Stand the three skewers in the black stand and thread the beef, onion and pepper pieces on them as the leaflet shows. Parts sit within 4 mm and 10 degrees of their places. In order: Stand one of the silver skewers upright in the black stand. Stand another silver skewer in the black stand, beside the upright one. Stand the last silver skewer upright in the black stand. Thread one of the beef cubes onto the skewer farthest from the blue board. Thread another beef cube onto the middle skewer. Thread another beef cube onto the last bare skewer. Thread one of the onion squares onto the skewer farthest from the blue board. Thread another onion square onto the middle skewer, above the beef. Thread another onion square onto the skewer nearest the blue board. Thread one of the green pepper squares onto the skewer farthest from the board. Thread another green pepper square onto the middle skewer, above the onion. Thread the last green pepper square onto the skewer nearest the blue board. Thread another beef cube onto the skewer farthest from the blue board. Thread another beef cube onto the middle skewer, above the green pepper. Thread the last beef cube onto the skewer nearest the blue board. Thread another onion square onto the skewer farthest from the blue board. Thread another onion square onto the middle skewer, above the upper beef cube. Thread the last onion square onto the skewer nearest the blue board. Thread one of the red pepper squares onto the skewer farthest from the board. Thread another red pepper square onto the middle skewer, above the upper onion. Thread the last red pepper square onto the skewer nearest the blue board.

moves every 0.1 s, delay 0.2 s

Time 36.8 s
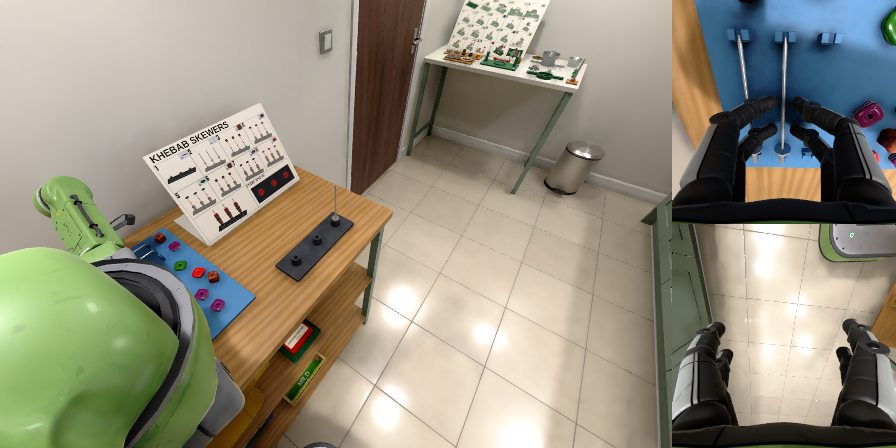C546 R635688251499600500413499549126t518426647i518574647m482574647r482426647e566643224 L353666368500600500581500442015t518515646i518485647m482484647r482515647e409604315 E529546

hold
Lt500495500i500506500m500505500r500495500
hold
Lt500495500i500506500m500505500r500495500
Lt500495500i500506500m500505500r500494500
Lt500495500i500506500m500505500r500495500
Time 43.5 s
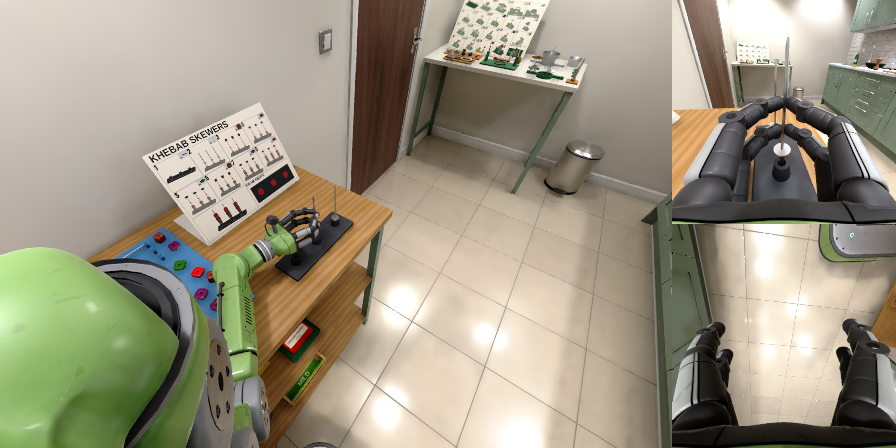C546 R635688251499600500413499549126t518426647i518574647m482574647r482426647e565642224 L483645394573500569569498427000t518508646i518492647m482491647r482507647e458641276 E529546

L500509499
L499507499
L499505499
hold
L500500499
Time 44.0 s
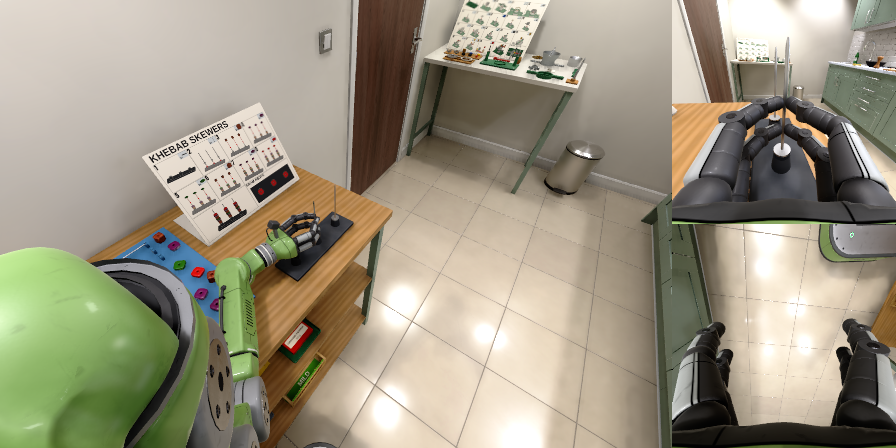C546 R635688251499600500413499549126t518426647i518574647m482574647r482426647e565642224 L483649394573500569569497427000t518508646i518492647m482491647r482507647e458642277 E529546

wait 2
Li500506498m500507497
Lt500496498i500505498m500505498r500495497
L499500499t500499499i500502499m500502499r500498499
Lt500501500i500499500m500499500r500501500
Lt500501500m500499500r500501500
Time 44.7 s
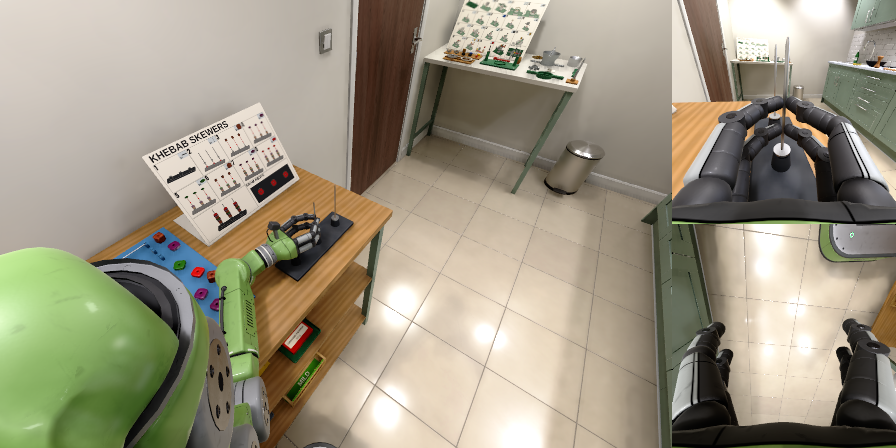C546 R635688251499600500413499549126t518426647i518574647m482574647r482426647e565642224 L483650394573500569569497427000t518508646i518492647m482491647r482508646e458642276 E529546

L498498498t500502500i500498500m500498500r500502500
L492494492t500503500i500498500m500497500r500503500
L482491486500500501500t500506500i500494500m500494500r500507500
L466492485496499504500m500496500r500506500
L452494488492498508500t500503500m500497500
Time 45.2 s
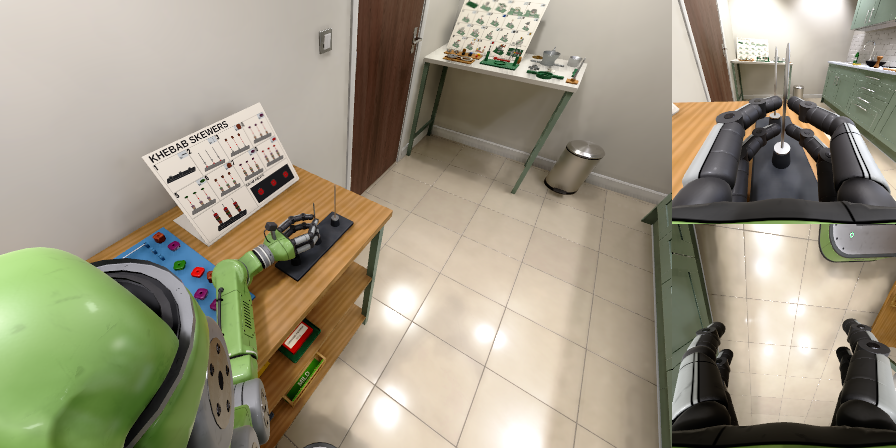C546 R635688251499600500413499549126t518426647i518574647m482574647r482426647e565642224 L480648391573501569569497427008t518513646i518489647m482487647r482511647e458642274 E529546

L442497490488498512500
L439499491486498514500
L438500492485497515500
L438500493484496516500i500500499
L438499493483496517500
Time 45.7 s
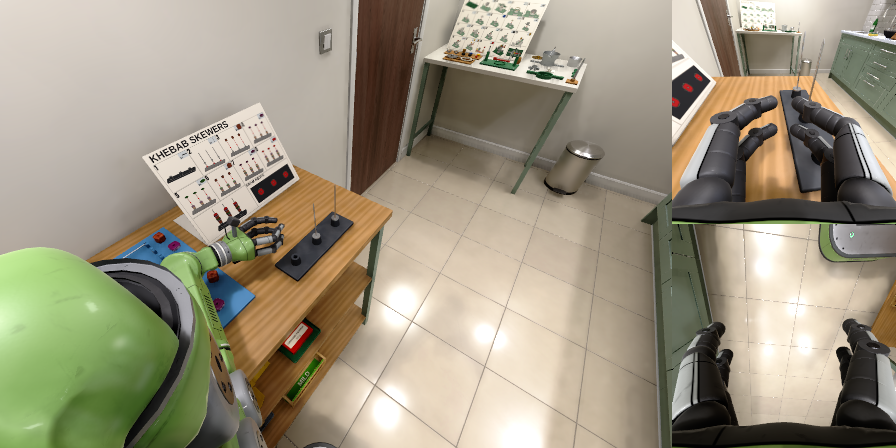C546 R635688251499600500413499549126t518426647i518574647m482574647r482426647e565642224 L451647386567529569572497431015t518516646i518485647m482485647r482516647e451637279 E529546

L438500493482497518500
L438501493482497518500
L438501493482496519500
L439501494481496519500
L438501494481496519500
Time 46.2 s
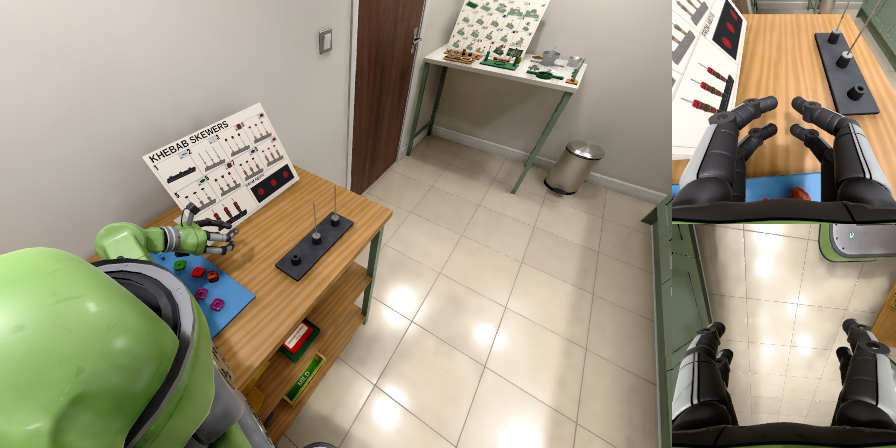C546 R635688251499600500413499549126t518426647i518574647m482574647r482426647e565642224 L419649382548566557577500436015t518516646i518485646m482485647r482516647e438627290 E529546

L439502494482496519500
L439503493482496519500
L439502493483496518500
L439503494484496518500
L440504494485496517500
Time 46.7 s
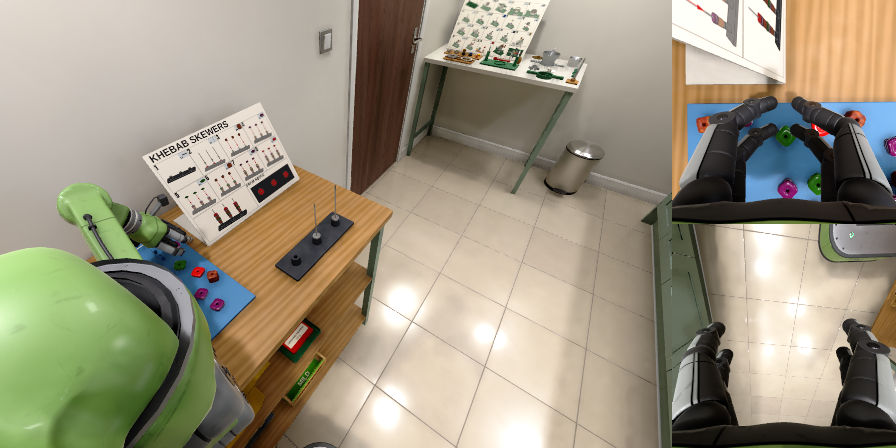C546 R635688251499600500413499549126t518426647i518574647m482574647r482426647e565642224 L386652379520592534580505440015t518516646i518485646m482485647r482516647e424615303 E529546

L441505494485497516500
L441506494486497515500
L444507495489498513500
L453507495494499509500
L464506495497499505500
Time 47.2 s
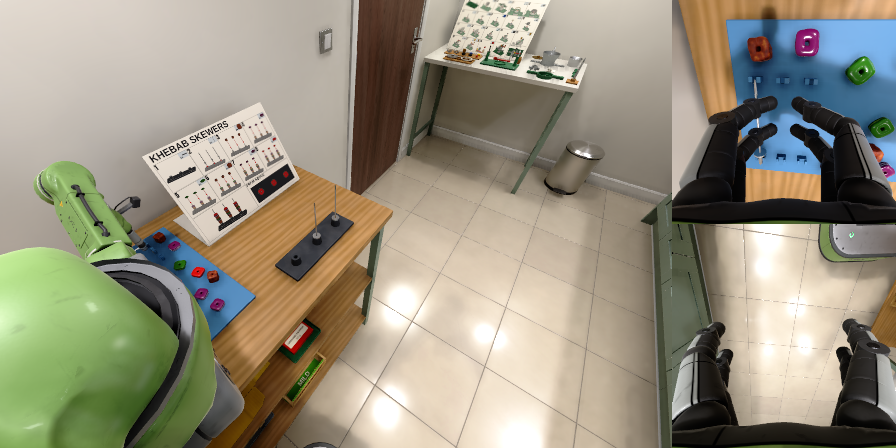C546 R635688251499600500413499549126t518426647i518574647m482574647r482426647e566642224 L355656375495599510581510442015t518516646i518485646m482485647r482516647e411603315 E529546

L480503496
L493499498501500502500
hold
hold
hold
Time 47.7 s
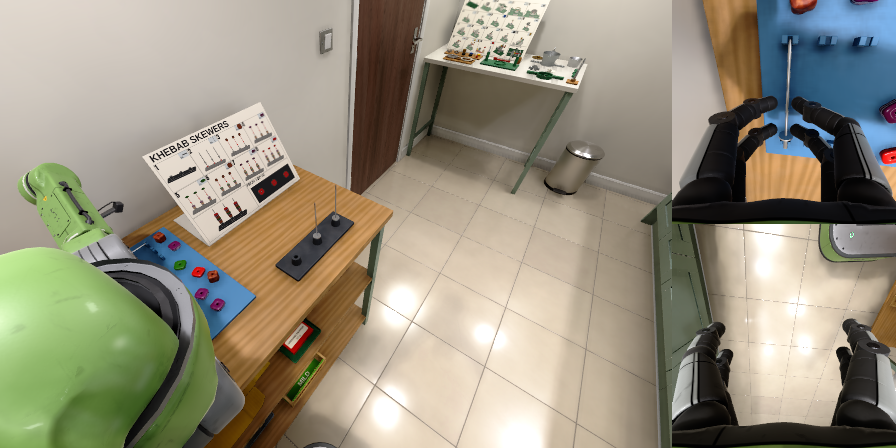C546 R635688251499600500413499549126t518426647i518574647m482574647r482426647e566642224 L345658374491599507581512442015t518516646i518485646m482485647r482516647e406598316 E529546

hold
L501507498
L501514498
L501516498
L501513499
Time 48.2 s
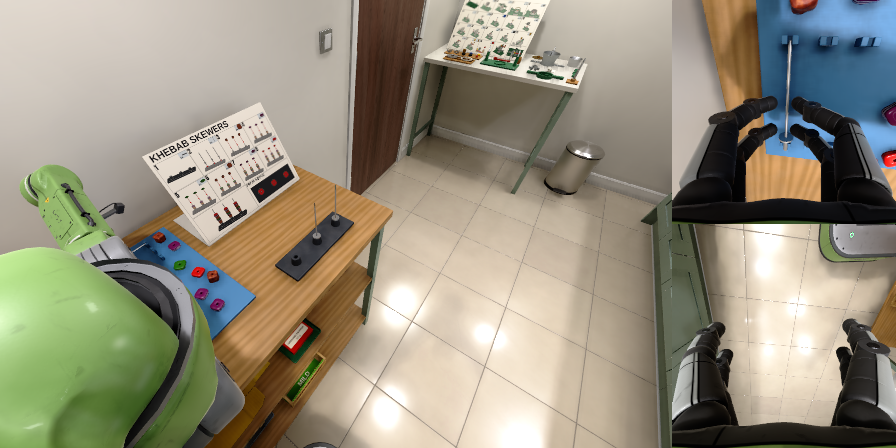C546 R635688251499600500413499549126t518426647i518574647m482574647r482426647e566642224 L345661374491599507581512442015t518516646i518485646m482485647r482516647e407599316 E529546

L501509499
L500504499
hold
hold
hold
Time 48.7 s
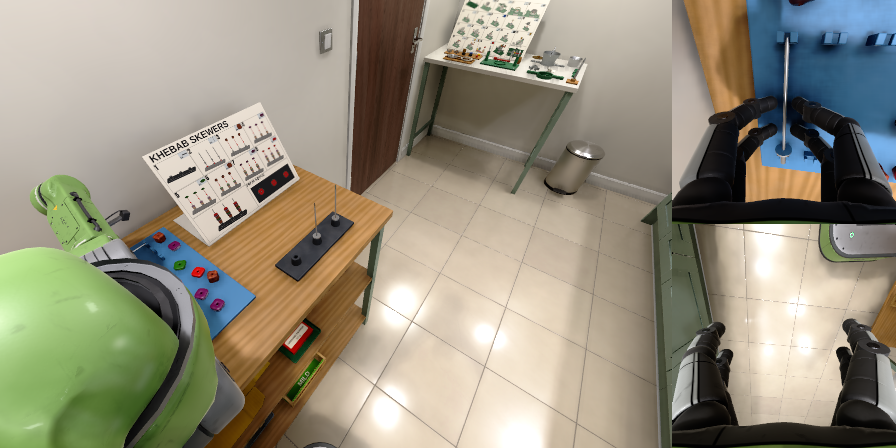C546 R635688251499600500413499549126t518426647i518574647m482574647r482426647e566642224 L345665374490599507581512442015t518516646i518485646m482485647r482516647e407600316 E529546

hold
hold
L502498498
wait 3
Lt500497500i500502500m500503500r500497500
Lt500495500i500504500m500505500r500495500
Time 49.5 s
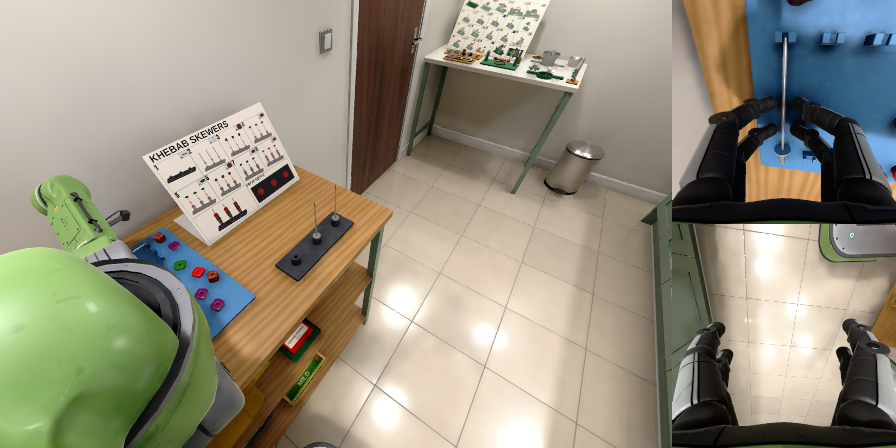C546 R635688251499600500413499549126t518426647i518574647m482574647r482426647e566642224 L345665374490599507581512442015t518515646i518485646m482485647r482516647e407601316 E529546

Lm500505500r500495500
Lt500495500i500504500m500506500r500495500
Lt500495500i500504500m500506500r500495500
Lt500495500i500504500m500506500r500495500
L500499499t500501500i500504500m500501499r500494500
Lt500499499i500501499m500504498r500498499
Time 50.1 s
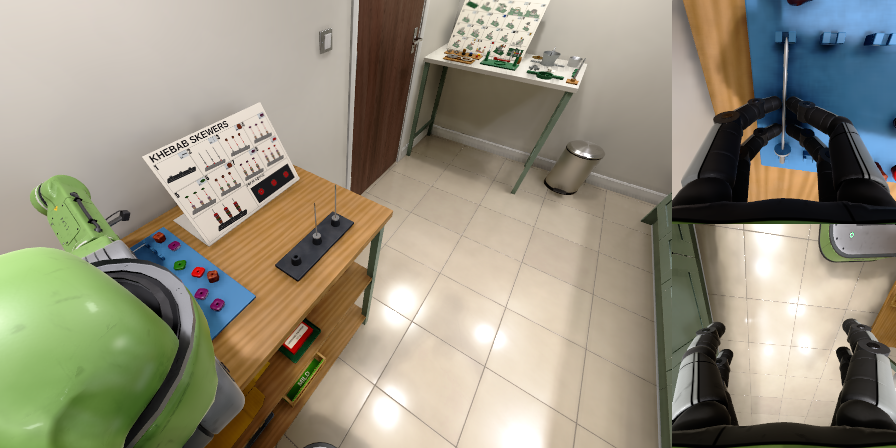C546 R635688251499600500413499549126t518426647i518574647m482574647r482426647e566642224 L345665374490599507581512442003t518508647i518490646m482491647r482509647e407601316 E529546

Lt500495497i500505497m500509496r500493496
Lt500493497i500506497r500493496
Lt500494498
L500499498
L500498498t500496499r500493497
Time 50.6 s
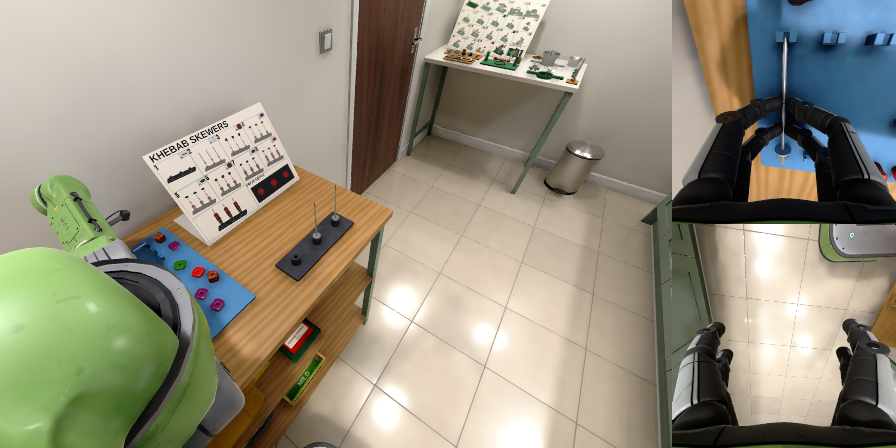C546 R635688251499600500413499549126t518426647i518574647m482574647r482426647e566642224 L345665374490599507581512442000t518507646i518491646m482492647r482508647e407600316 E529546

L500497498
L501495499
L501493499
L501492499
hold
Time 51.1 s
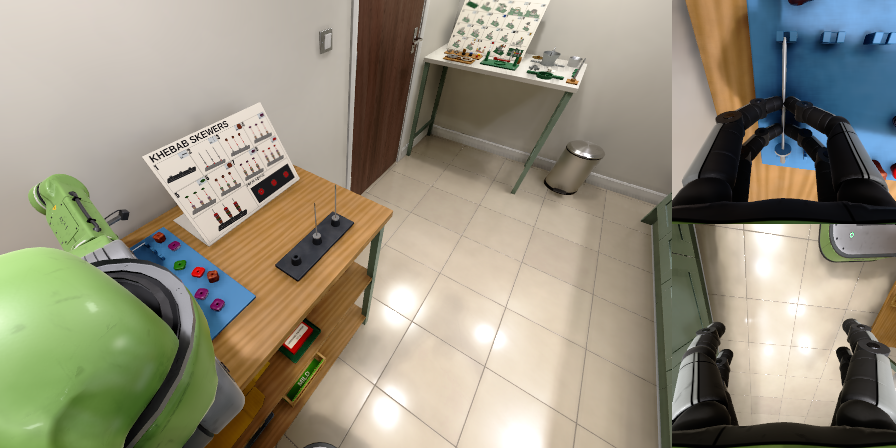C546 R635688251499600500413500549126t518426647i518574647m482574647r482426647e566642224 L345664374490599507580512442000t518507647i518491646m482492647r482508647e407600316 E529546

hold
hold
L500494499
L502489499
L510485498502500498500e505506497
L521484498504502495500e509512493
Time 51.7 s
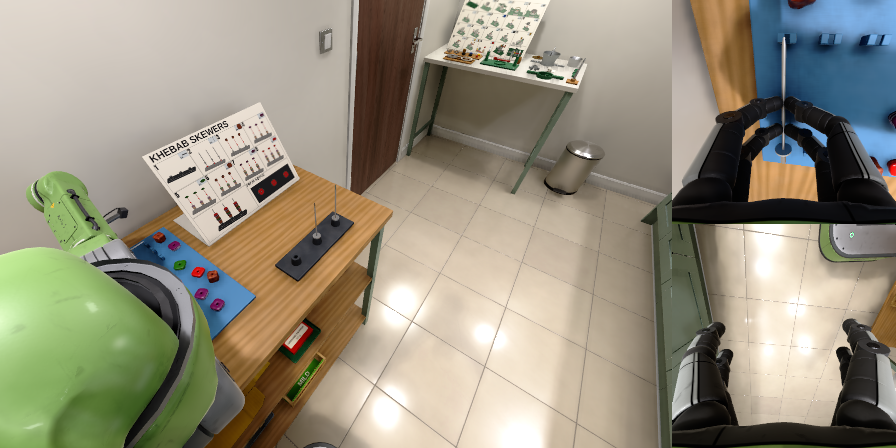C546 R635688251499600500413500549126t518426647i518574647m482574647r482426647e566642224 L345661374490599507581512442000t518507647i518491646m482492647r482508647e407600316 E529546

L536483498507504490500e511517488
Re500499500 L548483498510505486500e515516484
L555484497512506483500
L557485497513507481500
L558487498514508480500
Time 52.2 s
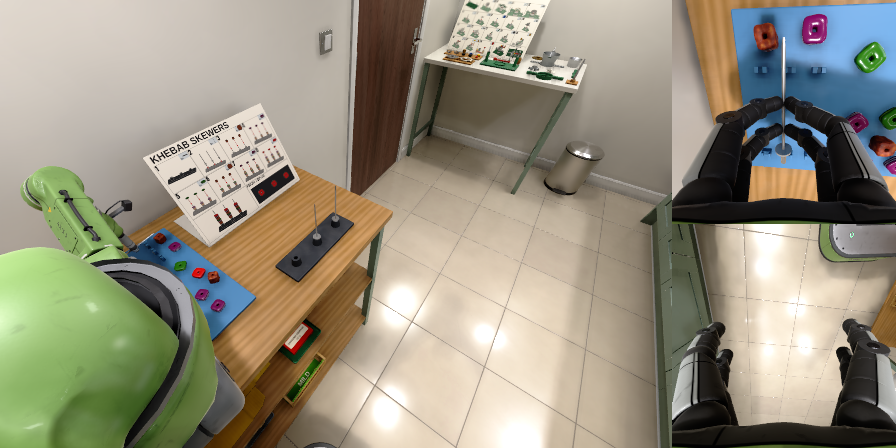C546 R635689251499600500413499549126t518426647i518574647m482574647r482426647e566643224 L362655374506598520579508439000t518507647i518491646m482492647r482508647e414609308 E529546

L558488499514508479500
L559488498515508478500
L559489498516509477500
L559490498516509477500
L559490499516509477500
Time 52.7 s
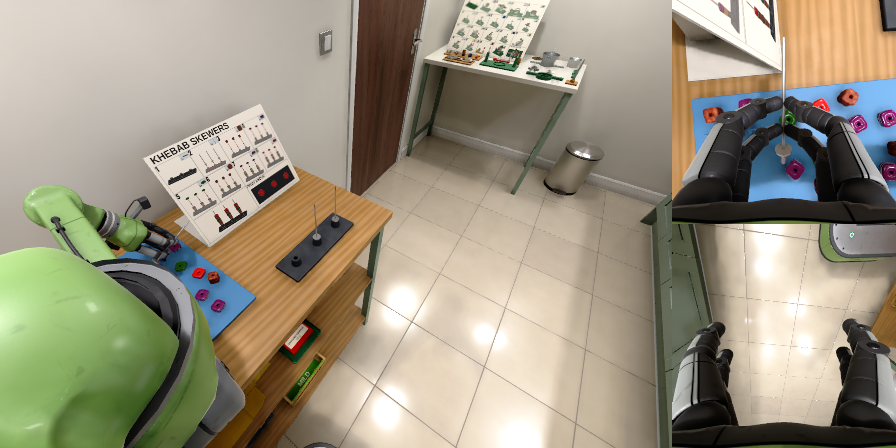C546 R635689251500600500413500549126t518426647i518574647m482574647r482426647e565643224 L393648374541582540571499430000t518507647i518491646m482492647r482508647e424615298 E529546

L559491499516509477500e519518485
L559492499516509477500
L559493499516508478500
L560493500516508478500
L561495499515508479500
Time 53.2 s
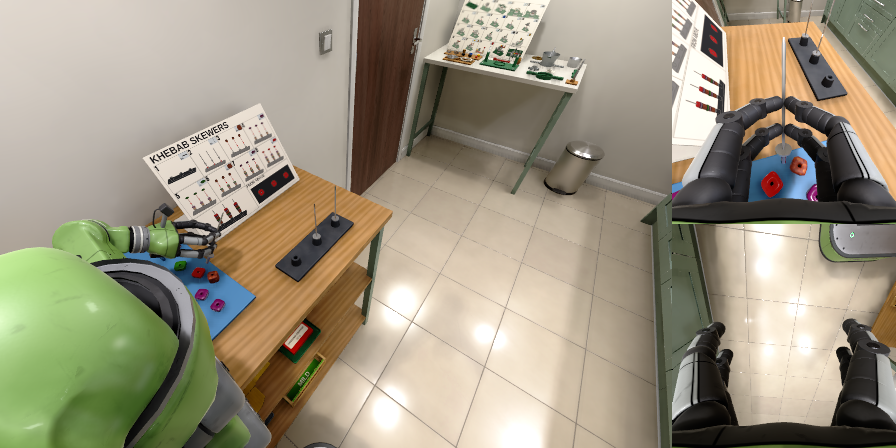C546 R635688251500600500413500549126t518426647i518574647m482574647r482426647e565643224 L425642375573547550558496419000t518507647i518491646m482492647r482508647e435623289 E529546

L561495499514508481500
L560496500512507483500
L557497500511505485500
L548498499507503490500
L536499499503502495500
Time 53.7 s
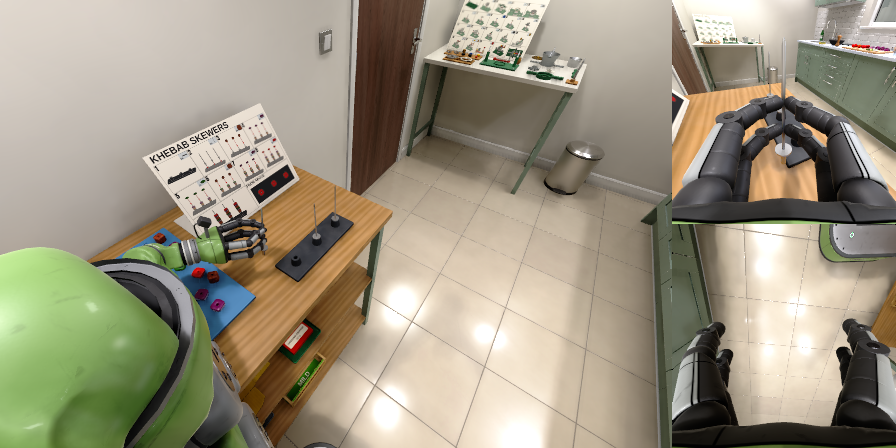C546 R635689251499600500413499549126t518426647i518574647m482574647r482426647e565643224 L457638375588508546546499411000t518507647i518491646m482492647r482508647e448631283 E529546

L520499499
L507500499501500499500
hold
hold
hold
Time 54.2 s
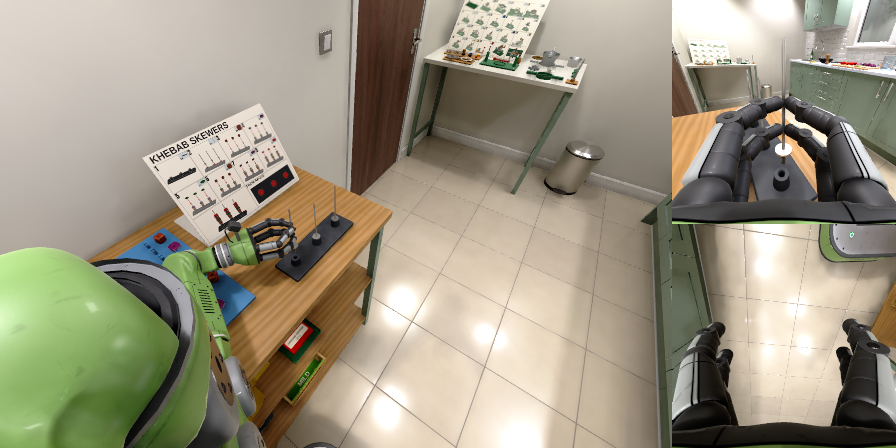C546 R635689251499600500413499549126t518426647i518574647m482574647r482426647e565643224 L469638375590500544544501410000t518507647i518491646m482492647r482508647e452633280 E529546

hold
hold
L499500499
hold
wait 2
L499507499501500500500
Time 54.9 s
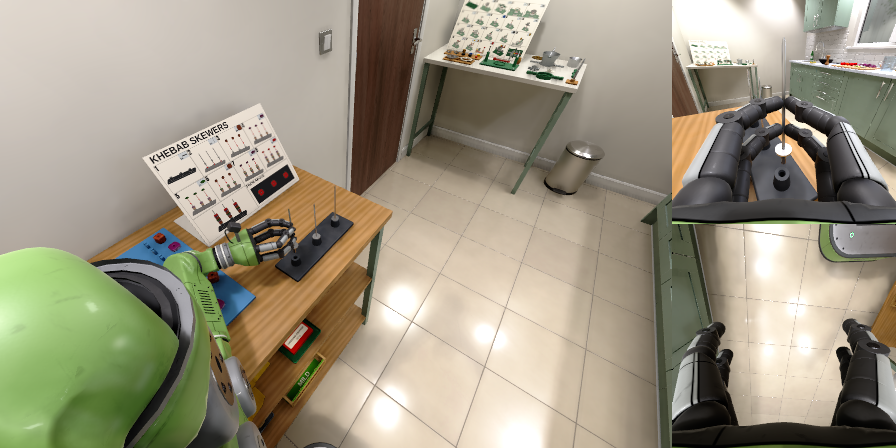C546 R635689251499600500413499549126t518426647i518574647m482574647r482426647e565643224 L469638375590500544544500410000t518507647i518491646m482492647r482508647e452633280 E529546

L499513498502500501500
L499514499502500501500
L500510499
L500506499
L500505499
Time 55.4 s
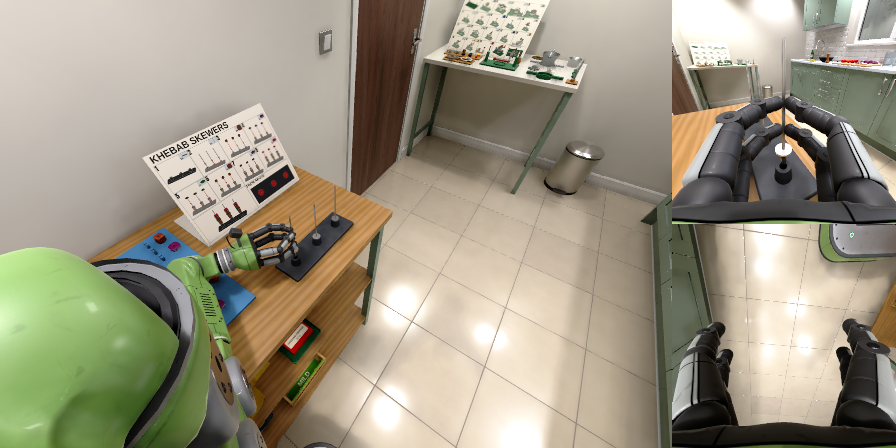C546 R635689251499600500413499549126t518426647i518574647m482574647r482426647e565643224 L469643375590500544544503410000t518507647i518491646m482492647r482508647e451634281 E529546

L500504499
L500505499
L499507499
L499509499
L499509499
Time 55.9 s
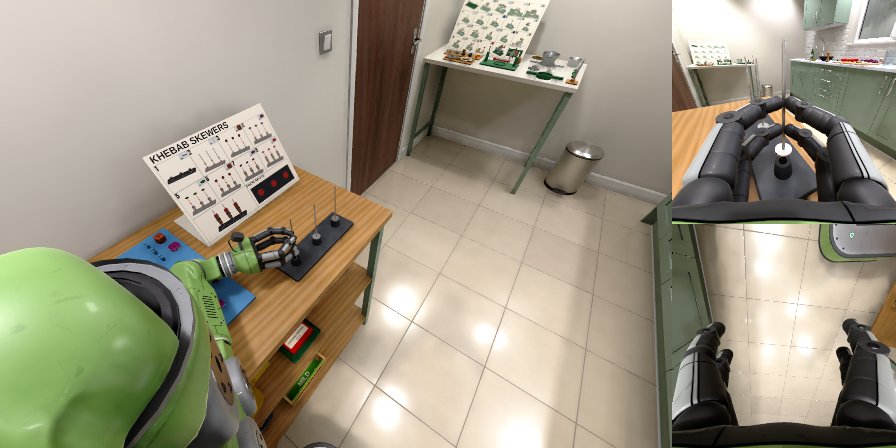C546 R635689251499600500413499549126t518426647i518574647m482574647r482426647e565643224 L469647375590500544544503410000t518507647i518491646m482492647r482508647e451634281 E529546

L500508499
L500505499
L500502499
hold
hold
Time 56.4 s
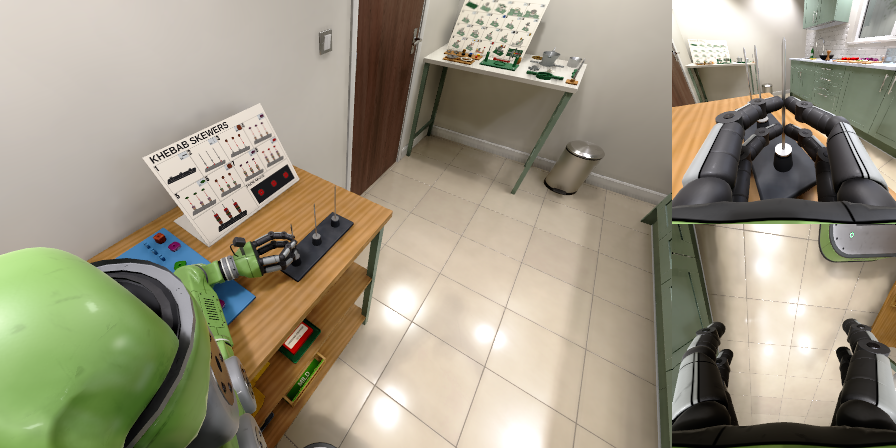C546 R635689251499600500413499549126t518426647i518574647m482574647r482426647e565643224 L469650375590500544544503410000t518507647i518491646m482492647r482508647e451635281 E529546

L499500499i500504498m500506498r500494498
L499501499t500499499i500502499m500502499r500498499
Lt500501500i500499500m500499500r500501500
L498499498t500502500i500499500m500499500r500501500
L491495495t500502500i500498500m500498500r500502500
L483490493500499501500t500503500i500497500m500498500r500502500
L477484501495494505500t500506500i500494500m500494500r500506500
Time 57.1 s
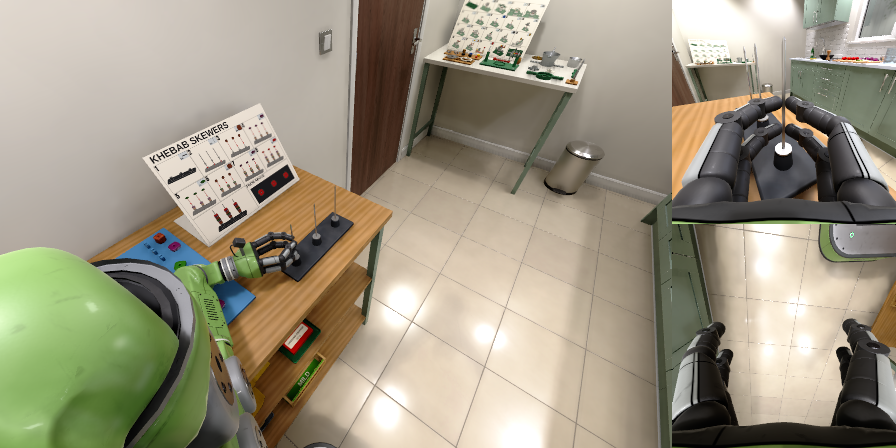C546 R635689251499600500413499549126t518426647i518574647m482574647r482426647e565643224 L468650374590500544544502410003t518509647i518490646m482490647r482509647e450635281 E529546

L476479511490489509500t500511500i500489500m500489499r500511500
L482478521486485513500t500515500i500484501m500485500r500515500
L490481528484483514500t500516500i500482501m500483500r500517500
L496483532484483515500i500488500
L498484532484482515500t500506500i500495500
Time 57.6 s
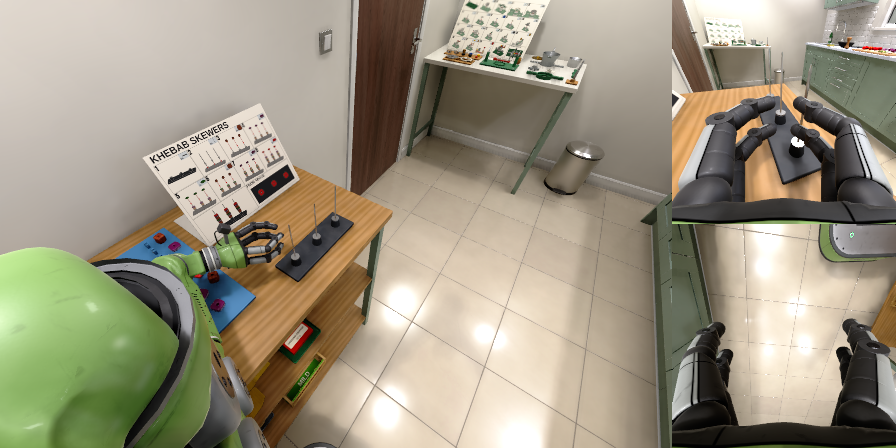C546 R635688251499600500413499549126t518426647i518574647m482574647r482426647e565643224 L458642380579521557559497419030t518523647i518477647m482478647r482521647e451631280 E529546

L499485532485482515500
L500486533485482515500
L500487535485482514500
L500488536486483513500
L499491534489487511500
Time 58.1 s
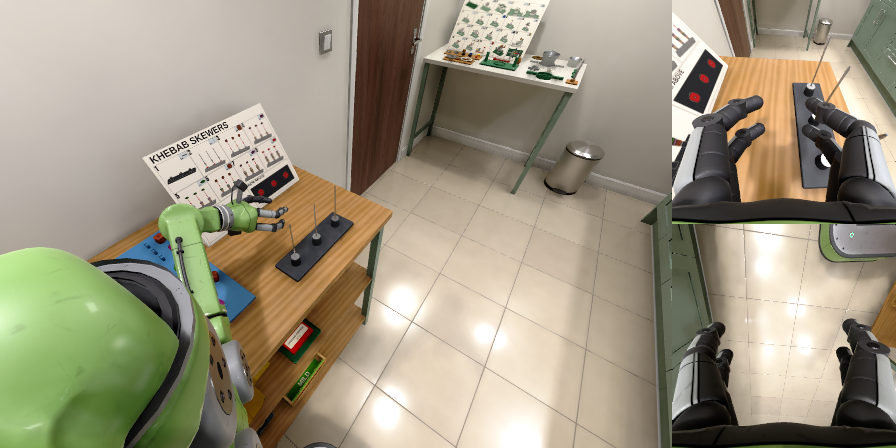C546 R635689251499600500413499549126t518426647i518574647m482574647r482426647e565643224 L456636398550556566582495443046t518531647i518469647m482469647r482531647e452623290 E529546

L498494528493491508500
L498498515
L499499504
hold
L501499499500500500500
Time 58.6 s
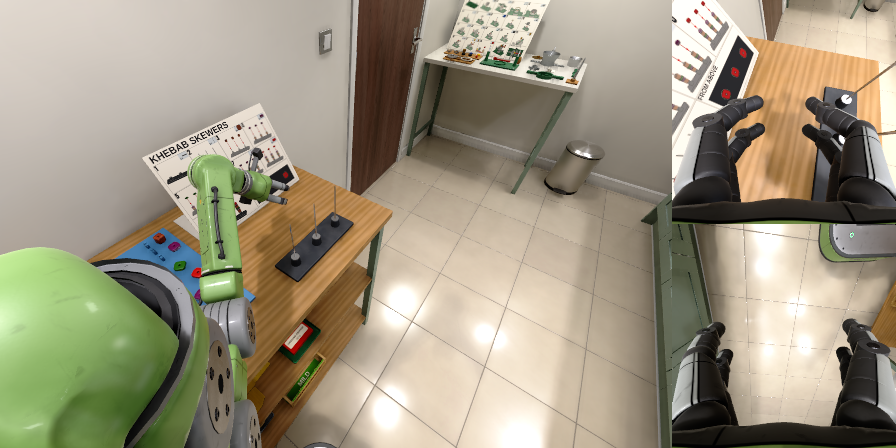C546 R635689251499600500413499549126t518426647i518574647m482574647r482426647e565643223 L455633411530571564591500457046t518531647i518469647m482469647r482531647e452616300 E529546

hold
hold
L500500499
hold
B501500502
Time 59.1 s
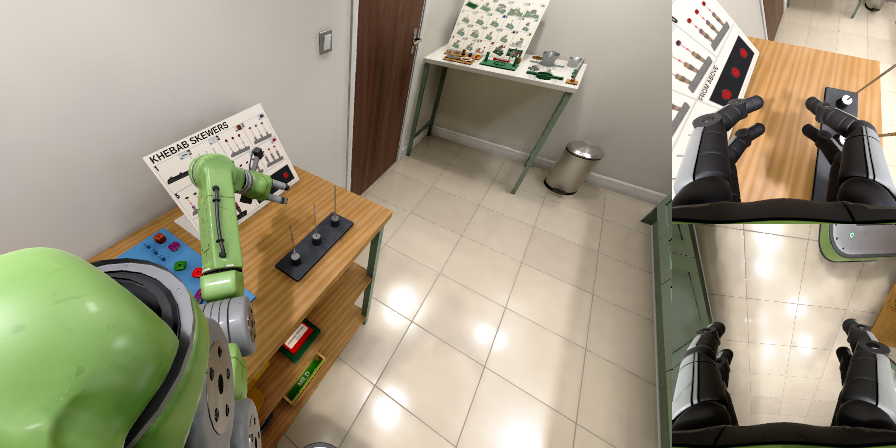C546 R635689251499600500413499549126t518426647i518574647m482574647r482426647e565643224 L455633412530571564591500458046t518531647i518469647m482469647r482531647e452616301 E529546

B502498509
B505494518
B508491528
B511488537
B514485546
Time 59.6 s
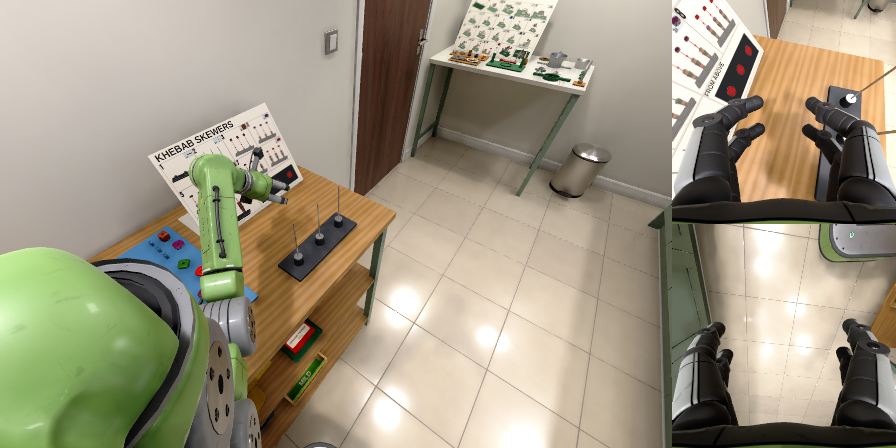C546 R635688251500600500413500549126t518426647i518574647m482574647r482426647e567643225 L456633412530570564591500458046t518531647i518469647m482469647r482531647e453616301 E529546

B516482555
B518481562
B520479568
B522477573
B524476577
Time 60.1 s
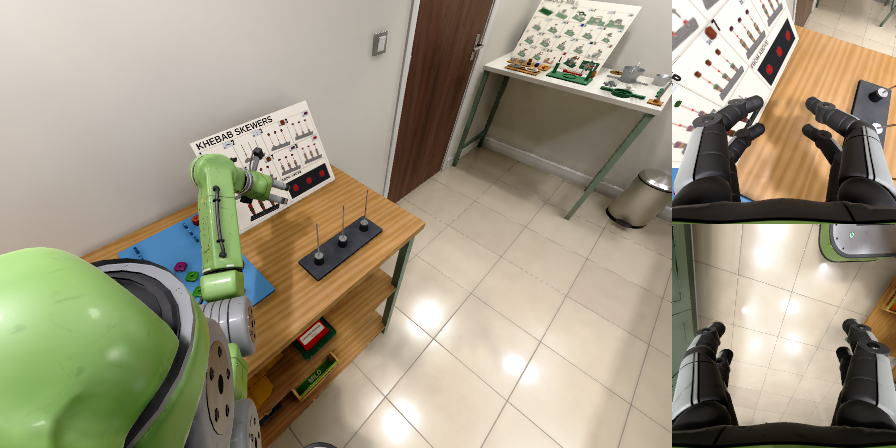C546 R635689252499600500413499549126t518426647i518574647m482574647r482426647e567643226 L455633412530571564591500458046t518531647i518469647m482469647r482531647e452616300 E529546

B525475581
B525474583
B525474584
B526475583
B525475582
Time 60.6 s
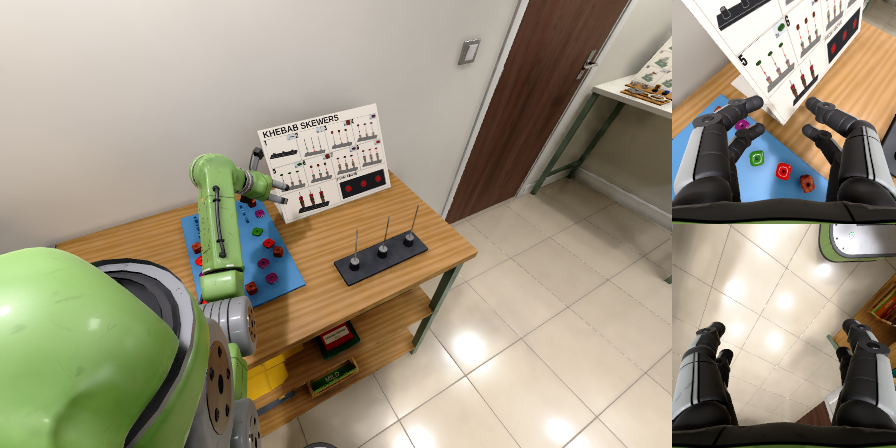C546 R635689251499600500413499549126t518426647i518574647m482574647r482426647e567643226 L455633412530571564591500457046t518531647i518469647m482469647r482531647e452616300 E529546

B524476579
B522477575
B521478570
B519480564
B517482557
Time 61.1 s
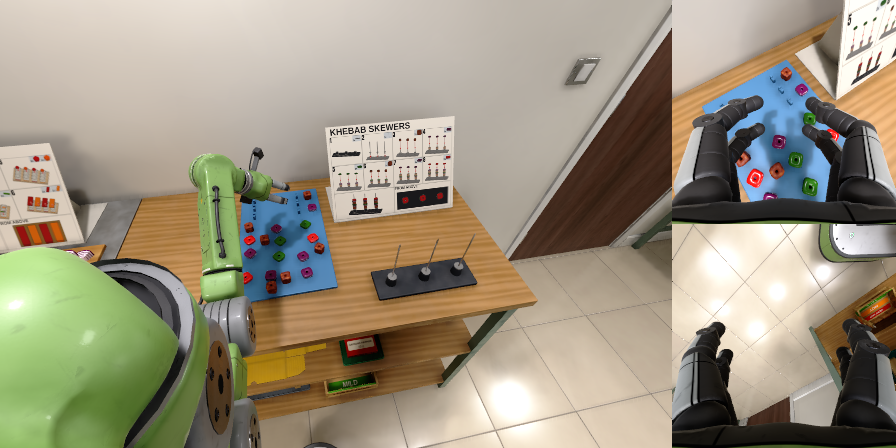C546 R635689251499600500413499549126t518426647i518574647m482574647r482426647e566643226 L455633411530571564591500457046t518531647i518469647m482469647r482531647e452616300 E529546

B514484550
B512487541
B510490532
B507493522
B503496513
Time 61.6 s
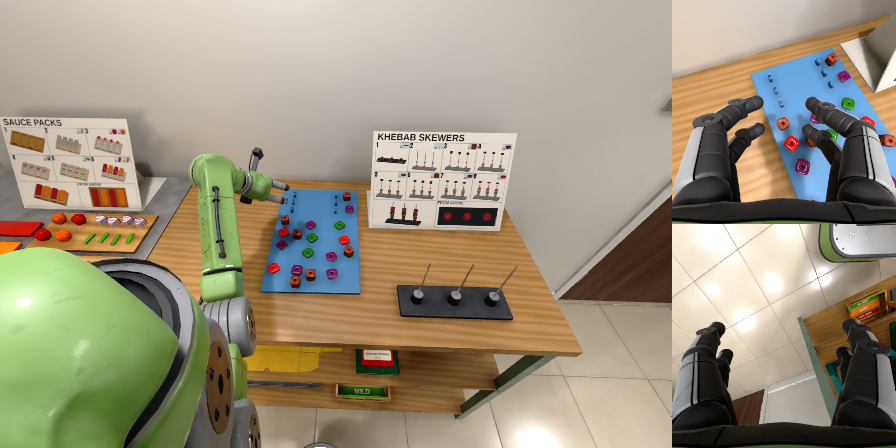C546 R635689251499600500413499549126t518426647i518574647m482574647r482426647e565643225 L455633411530571564591500457046t518531647i518469647m482469647r482531647e452616301 E529546

hold
hold
hold
hold
hold
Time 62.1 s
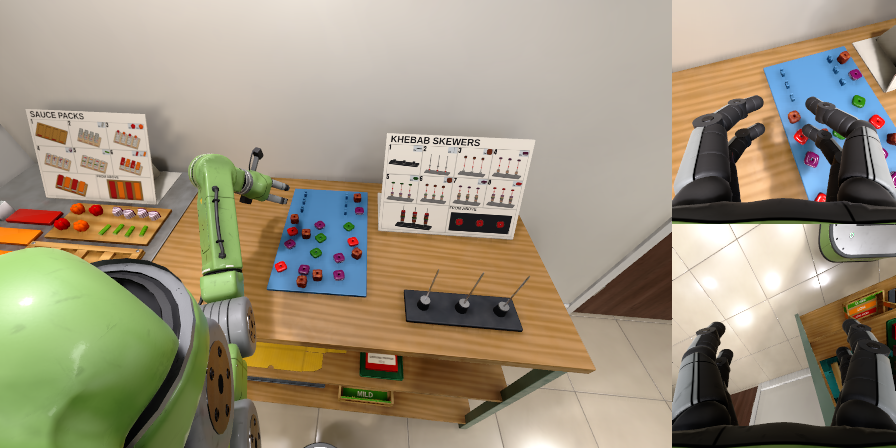C546 R635688251499600500413499549126t518426647i518574647m482574647r482426647e565643224 L455633411530570564591500458046t518531647i518469647m482469647r482531647e452616301 E529546

hold
hold
hold
hold
R500504499e501505500 L500504499e500505501
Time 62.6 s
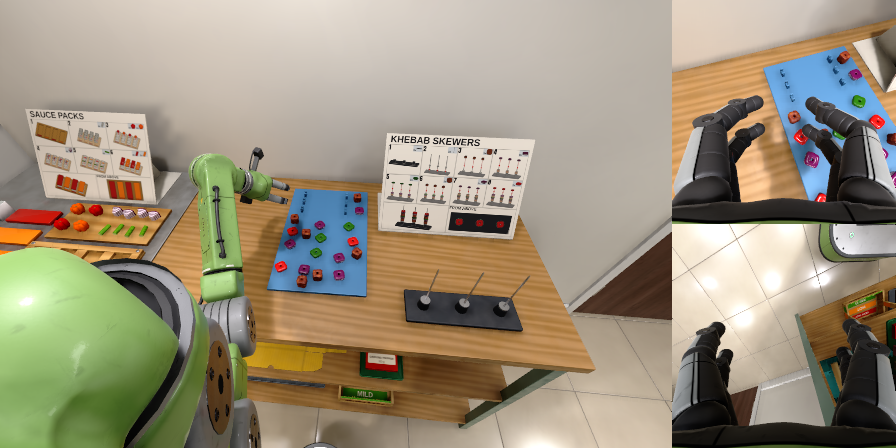C546 R635689251499600500413499549126t518426647i518574647m482574647r482426647e565643224 L455633411530571564591500458046t518531647i518469647m482469647r482531647e452616301 E529546

R500512499e501513500 L500512499e500513501
R500520500e500520500 L500519499e500520501
R500521500e500522500 L500521499e500521501
R500518499e500519500 L500518499e500519501
R500510499e500511500 L499510499
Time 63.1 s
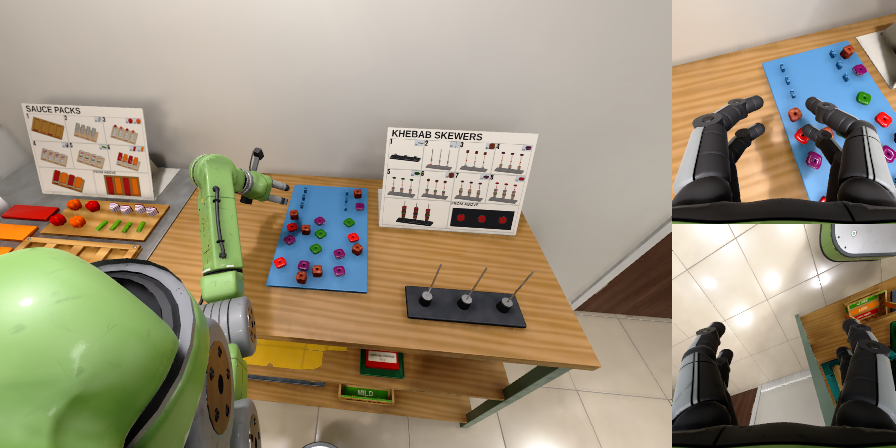C546 R635689251499600500413499549126t518426647i518574647m482574647r482426647e565643224 L455634411530571564591500458046t518531647i518469647m482469647r482531647e452616301 E529546

L499502499
hold
hold
hold
L507505504
L514512509
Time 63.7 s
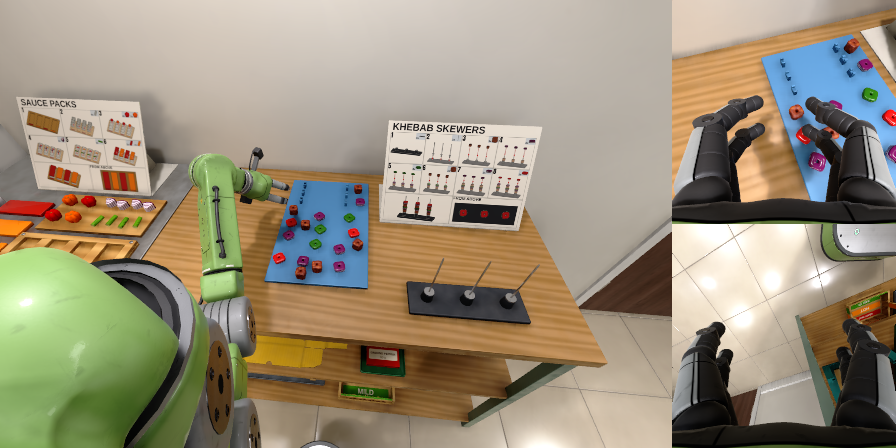C546 R635689251499600500413499549126t518426647i518574647m482574647r482426647e565643224 L455633412530571564591500458046t518531647i518469647m482469647r482531647e452616301 E529546

L520520514500499500500
L522525516500498500500
L519524514
L514521509
L507511504
